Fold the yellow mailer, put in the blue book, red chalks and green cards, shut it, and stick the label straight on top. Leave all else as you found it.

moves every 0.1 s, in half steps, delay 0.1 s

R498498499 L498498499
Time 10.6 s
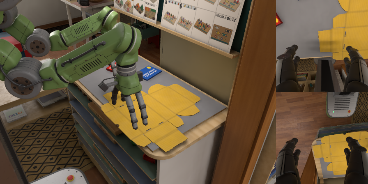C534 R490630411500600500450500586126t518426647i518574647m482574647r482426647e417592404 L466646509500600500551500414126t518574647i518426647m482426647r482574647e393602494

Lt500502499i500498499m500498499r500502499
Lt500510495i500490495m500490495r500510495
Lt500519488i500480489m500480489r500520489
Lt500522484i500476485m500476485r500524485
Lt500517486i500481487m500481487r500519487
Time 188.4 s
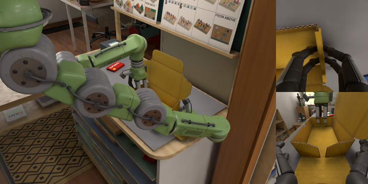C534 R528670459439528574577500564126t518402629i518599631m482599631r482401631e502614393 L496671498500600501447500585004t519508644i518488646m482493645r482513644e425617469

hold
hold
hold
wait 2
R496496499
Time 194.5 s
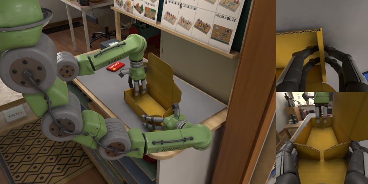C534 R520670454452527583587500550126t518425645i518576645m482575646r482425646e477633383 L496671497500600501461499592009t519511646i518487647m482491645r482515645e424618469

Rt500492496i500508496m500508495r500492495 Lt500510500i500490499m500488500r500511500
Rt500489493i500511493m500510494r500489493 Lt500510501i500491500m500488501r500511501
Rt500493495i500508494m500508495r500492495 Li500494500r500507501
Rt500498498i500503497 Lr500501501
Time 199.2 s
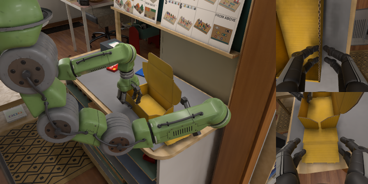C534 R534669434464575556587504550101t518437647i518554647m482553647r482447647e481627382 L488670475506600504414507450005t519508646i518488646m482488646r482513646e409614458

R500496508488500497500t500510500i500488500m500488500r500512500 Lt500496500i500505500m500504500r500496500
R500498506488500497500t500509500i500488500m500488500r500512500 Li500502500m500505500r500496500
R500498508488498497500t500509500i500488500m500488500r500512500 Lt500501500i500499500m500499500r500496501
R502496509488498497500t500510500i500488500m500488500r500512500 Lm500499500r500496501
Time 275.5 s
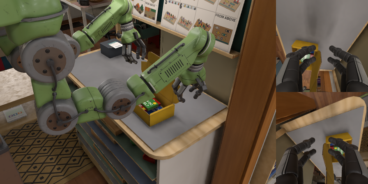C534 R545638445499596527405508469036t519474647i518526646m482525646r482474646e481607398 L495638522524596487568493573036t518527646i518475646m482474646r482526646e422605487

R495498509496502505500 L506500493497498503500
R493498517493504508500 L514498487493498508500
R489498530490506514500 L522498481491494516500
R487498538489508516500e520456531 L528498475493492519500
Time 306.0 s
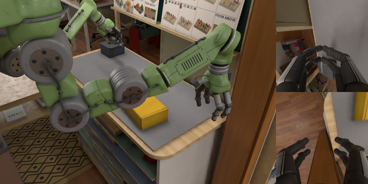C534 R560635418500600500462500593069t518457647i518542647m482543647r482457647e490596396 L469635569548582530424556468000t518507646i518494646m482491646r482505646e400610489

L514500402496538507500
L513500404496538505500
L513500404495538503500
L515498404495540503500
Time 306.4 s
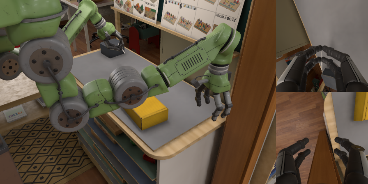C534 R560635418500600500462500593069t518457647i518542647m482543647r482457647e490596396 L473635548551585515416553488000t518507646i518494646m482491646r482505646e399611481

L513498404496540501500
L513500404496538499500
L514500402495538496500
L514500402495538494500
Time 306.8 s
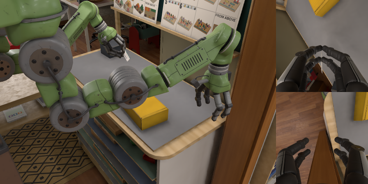C534 R560635418500600500462500593069t518457647i518542647m482543647r482457647e490596396 L477635528553585499416553510000t518507646i518494646m482491646r482505646e397612475

L514498402495538494500
L514500402496540493500
L513500404496538491500
L513502404497538489500
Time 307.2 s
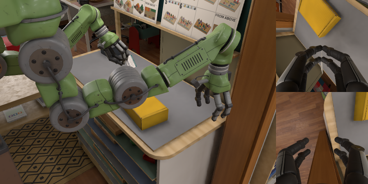C534 R560635418500600500462500593069t518457647i518542647m482543647r482457647e490596396 L480635507555582483424557531000t518507646i518494646m482491646r482505646e394613469

L514500402498538487500
L514500402498536487500
L513500404498536485500
L513500404497536482500
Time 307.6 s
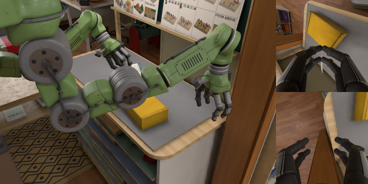C534 R560635418500600500462500593069t518457647i518542647m482543647r482457647e490596396 L484635487556577469440564548000t518507646i518494646m482491646r482505646e391615464

L514500402497534480500
L513500406497532480500
L510500424498526485500
L506500443498520487500
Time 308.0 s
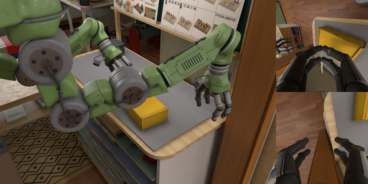C534 R560635418500600500462500593069t518457647i518542647m482543647r482457647e490596396 L488635468557569456460570559000t518507646i518494646m482491646r482505646e389618460

L503500470
Li500503498
hold
hold
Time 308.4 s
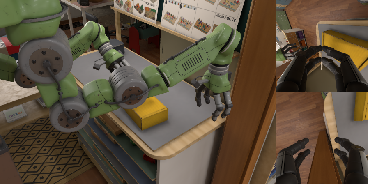C534 R560635418500600500462500593069t518457647i518542647m482543647r482457647e490596396 L488635464557567452465572560000t518507646i518494646m482491646r482505646e389619460

hold
hold
L496512499501502496500
L496526499500502492500
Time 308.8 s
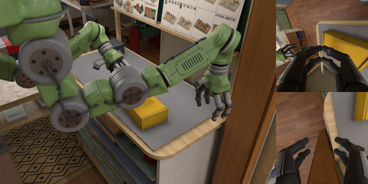C534 R560635418500600500462500593069t518457647i518542647m482543647r482457647e490596396 L488636464557567452466572561000t518507646i518494646m482491646r482505646e388620460

L496542499500502485500
L494552500499502483500
L494554500501500484500
L494548500501500488500
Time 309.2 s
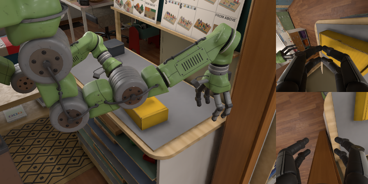C534 R560635418500600500462500593069t518457647i518542647m482543647r482457647e490596396 L488646464563560451475575561000t518507646i518494646m482491646r482505646e383625457

L496536499
L498522499499500498500
L498510499
hold
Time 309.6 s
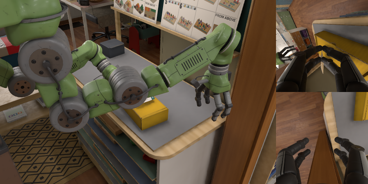C534 R560635418500600500462500593069t518457647i518542647m482543647r482457647e490596396 L488651464565559451477576561000t518507646i518494646m482491646r482505646e382627456

hold
hold
L498500499
L498504499
L498506499i500504499
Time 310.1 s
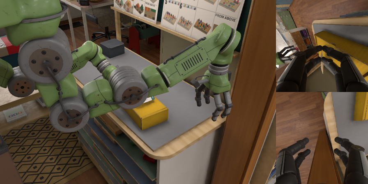C534 R560635418500600500462500593069t518457647i518542647m482543647r482457647e490596396 L488651464565559451477576561000t518507646i518494646m482491646r482505646e381627456

L498508499
L498510499
L496510501i500504498
L494512505
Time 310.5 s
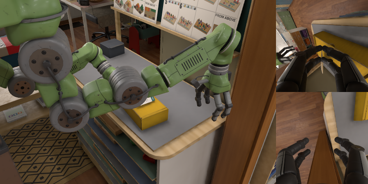C534 R560635418500600500462500593069t518457647i518542647m482543647r482457647e490596396 L488653464565559451477576561000t518507646i518494646m482491646r482505646e381628456

L493514508501502502500
L495512509502508513500
L497506510505516524500
L498502508506520531500
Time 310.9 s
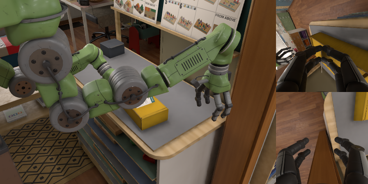C534 R560635418500600500462500593069t518457647i518542647m482543647r482457647e490596396 L487656465559563449475574563000t518507646i518494646m482491646r482505646e386627459

L498502508508518531500
L499500502517510528500
L499498496526500524500
L500494492532494520500
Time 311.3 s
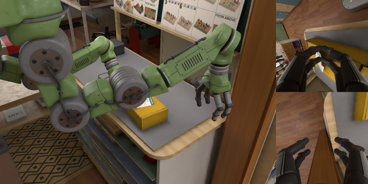C534 R561635418500600500462500593069t518457647i518542647m482543647r482457647e490596396 L487657467539578451467562571000t518507646i518494646m482491646r482505646e395622462

L500494492534492518500
L500496492535492516500
L502498494534494518500
L501500496531496523500
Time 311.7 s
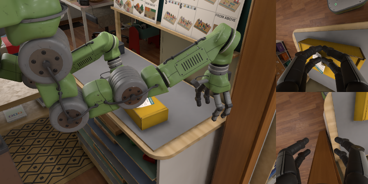C534 R560635418500600500462500593069t518457647i518542647m482543647r482457647e490596396 L487657466530592473456538581000t518507646i518494646m482491646r482505646e398619460

L503500497526500526500
L501502496525502528500
L501504498523502528500
L501502498521502523500
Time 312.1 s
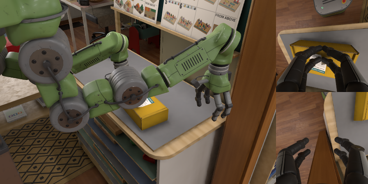C534 R560635418500600500462500593069t518457647i518542647m482543647r482457647e490596396 L487658465511599492451513586000t518507646i518494646m482491646r482505646e407614459

L498504499514500517500
L498504501507500510500
hold
hold
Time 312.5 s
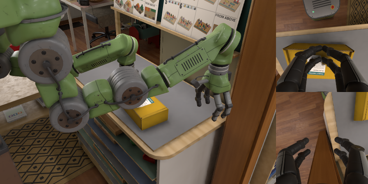C534 R560635418500600500462500593069t518457647i518542647m482543647r482457647e490596396 L487658465500600500451500587000t518507646i518494646m482491646r482505646e412611458

hold
L498502499500498500500
L499502498500494500500t500498499
L499500496498492499500
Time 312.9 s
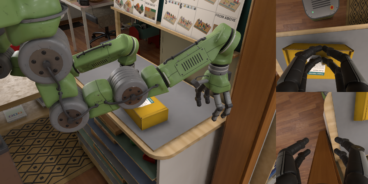C534 R560635418500600500462500593069t518457647i518542647m482543647r482457647e490596396 L487658465500600500450499586000t518507646i518494646m482492646r482505646e412611458

L499500496498490499500
L499500496500490500500
L497500495500492500500
hold
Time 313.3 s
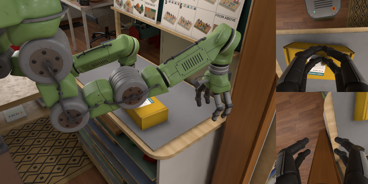C534 R560635418500600500462500593069t518457647i518542647m482543647r482457647e490596396 L487659464500600500444500583000t518507646i518494646m482492646r482505646e412611457

hold
hold
L498500499t500503500i500498500m500499500r500501500
L498502499t500523503i500477504m500480503r500521503
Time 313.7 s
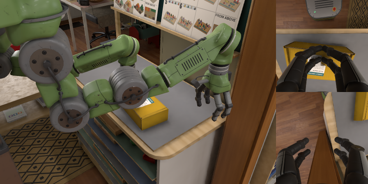C534 R560635418500600500462500593069t518457647i518542647m482543647r482457647e490596396 L487659464500600500443500582000t518507646i518494646m482492646r482505646e412611457

L498504501t500545502i500454503m500459502r500544502
Lt500545500i500451500m500455500r500548500
Lt500529498m500461497r500545496
L496504501t500512498i500485497m500476496r500532493
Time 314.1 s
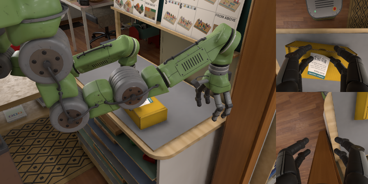C534 R561635418500600500462500593069t518457647i518542647m482543647r482457647e490596396 L487659464500600500443500582088t518553648i518449649m482452648r482546649e412611457

Lt500503499m500493499r500512497
L498500499m500501500r500498500
L498500499i500499499m500504501r500493502
L498502499r500494502
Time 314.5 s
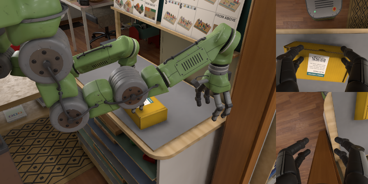C534 R560635418500600500462500593069t518457647i518542647m482543647r482457647e490596396 L487660464500600500443500582101t518559647i518442647m482440646r482563645e412611457

Li500500499
L498502501t500499500i500500499
L498504501i500500499r500499500
Lm500502500
hold
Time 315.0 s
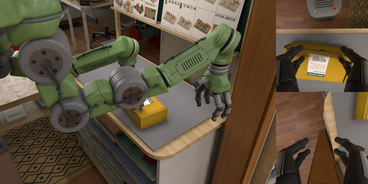C534 R560635418500600500462500593069t518457647i518542647m482543647r482457647e490596396 L487660464500600500443500582100t518558647i518442646m482441646r482559646e412612457

hold
hold
Lr500498501
Lm500503501
hold
Li500499501
Lr500497500
hold
L498502501m500504501
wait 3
Lm500505501
hold
hold
L498498501
L498492501m500505501r500498501
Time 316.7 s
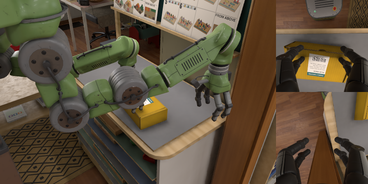C534 R560635418500600500462500593069t518457647i518542647m482543647r482457647e490596396 L487660464500600500444500583100t518558647i518442647m482441647r482558646e412611457

L498484499r500500501
L498478499i500500499m500500499r500501500
L496482499m500497500
Lm500497500
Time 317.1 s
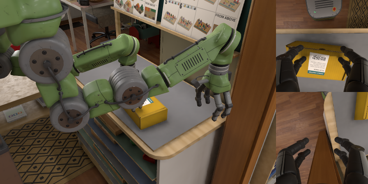C534 R561635418500600500462500593069t518457647i518542647m482543647r482457647e490596396 L488657464500600500443500582100t518558647i518442647m482445647r482557647e412609457

hold
hold
L501500502500488500500t500497500i500504501m500501500r500498500
L505500504501474498500t500491500i500510501m500507500r500492500
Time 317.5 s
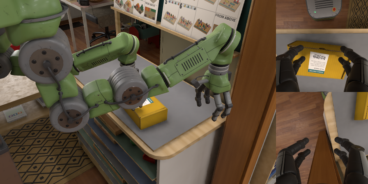C534 R560635418500600500462500593069t518457647i518542647m482543647r482457647e490596396 L488656464499600500441500581099t518557647i518442646m482443647r482557647e412609457

L511498505501458498500t500488500i500513501m500510500r500488500
L515496506500448500500i500512500m500510500r500488500
L517496507500442500500t500495500i500511500m500511500r500488500
L517498507501442498500t500497500i500510500m500511500r500489500
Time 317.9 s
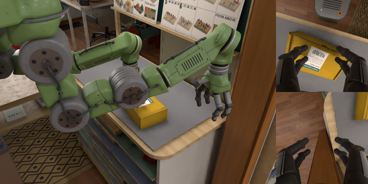C534 R560635418500600500462500593069t518457647i518542647m482543647r482457647e490596396 L491656465500600500417500555073t518545647i518457647m482454647r482543647e415606458

L515500506501442498500t500495500i500505500m500510500r500495500
L515498506500442500500t500493500i500504500m500505500r500496500
L515498506500442500500t500501500m500501500
L515498506501442498500t500492499i500515497m500514497r500485497
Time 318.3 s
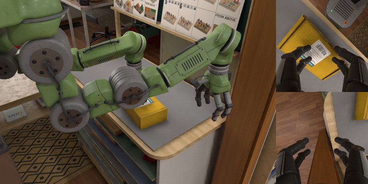C534 R560635418500600500462500593069t518457647i518542647m482543647r482457647e490596396 L495656467499600500401499516061t518540647i518463647m482463647r482537647e419603459

L515498506501440498500t500497500i500501500m500501500r500499500
L515498506501440498500t500493499i500506499m500508499r500494499
L517498507501442498500t500499500i500494501m500494501r500506501
L513500506501446498500m500496500
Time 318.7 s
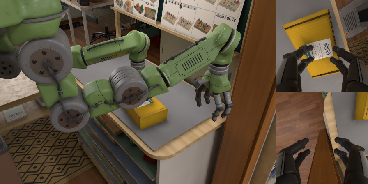C534 R560635418500600500462500593069t518457647i518542647m482543647r482457647e490596396 L498656468500600501404500473050t518535646i518469646m482469646r482531646e422600459

L508504502498466499500t500501500
L502508501t500501500
L498512501501498498500
L496512501i500499500r500501500
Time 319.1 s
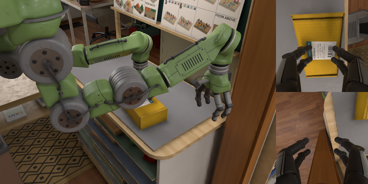C534 R561635418500600500462500593069t518457647i518542647m482543647r482457647e490596396 L500658469500600500409500458055t518536646i518465647m482464646r482535646e423600460

L496510499
L498508499
hold
L496506499
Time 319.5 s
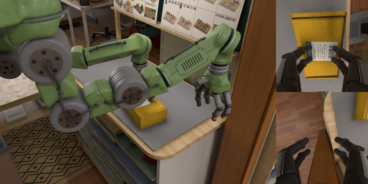C534 R560635418500600500462500593069t518457647i518542647m482543647r482457647e490596396 L500659469501600501409501458055t518536646i518465646m482465646r482536646e423601459

Li500498500e506510502
Lm500498500
Li500498501m500498501
L496504499t500503500i500495501m500495501r500503500
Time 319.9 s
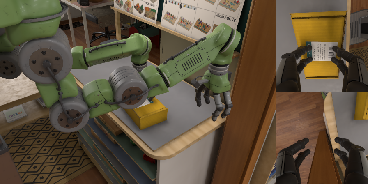C534 R560635418500600500462500593069t518457647i518542647m482543647r482457647e490596396 L500659469501600501409502458055t518536646i518465646m482465646r482536646e422601459

L496498499t500507500i500489501m500489501r500507500
L496490499i500487500m500488500
L498478501i500489500m500489500
L498468501i500498500m500498500
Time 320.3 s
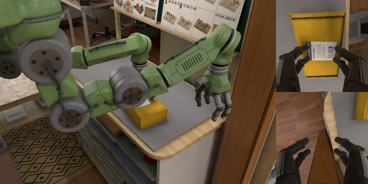C534 R561635418500600500462500593069t518457647i518542647m482543647r482457647e490596396 L500657469501600501409501458073t518542646i518454647m482454647r482542646e423600459

L496464499i500503500m500502500
L494464505m500504500
L480472532
L464480560
